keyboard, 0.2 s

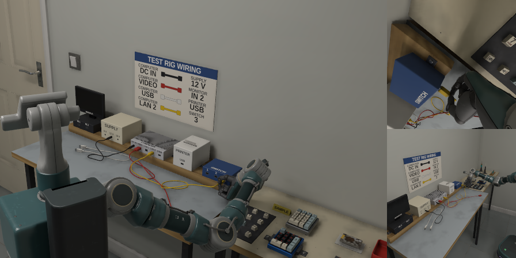R 138 843 1434, -79 16 59, 15 99 -6, 0, tips 18 39 108, 19 54 109, 7 45 62, -11 44 56, -23 42 51. Base. Camera 903, 2 39 92, 100 -5 0

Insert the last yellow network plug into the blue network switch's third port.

> d4 r1 w5 thumb 0 2 -3 index 1 -1 -2
